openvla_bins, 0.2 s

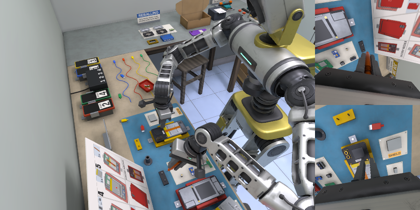R 21 86 976, 1 71 70, -29 -67 69, 14. L 57 214 745, -42 61 67, -90 -38 -22, 14. Base. Camera 1615, -3 -70 -71

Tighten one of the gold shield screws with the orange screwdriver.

122 110 128 119 107 125 33 127 125 131 129 131 127 0 128 128 128
